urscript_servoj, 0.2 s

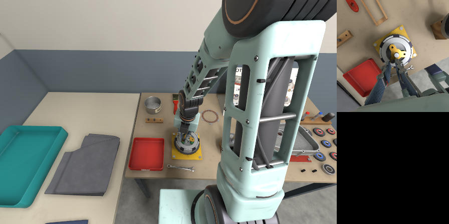R joints -6 23 6 136 -6 21 33, 350 70 121, 0 1 -100, -27 -96 -1, 16. Torso joints 402. Base. Camera -4 137 753, 63 1 -77, 2 -100 0
servoj([-0.1126, 0.3999, 0.1076, 2.3810, -0.1010, 0.3627, 0.5770])
rq_move(225)
set_torso([0.402])
set_base([0.000, 0.000, 0.0000])

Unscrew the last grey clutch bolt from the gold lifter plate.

servoj([-0.2436, 0.4009, -0.0248, 2.3749, 0.0399, 0.3619, 0.9430])
set_base([0.000, 0.000, -0.0005])
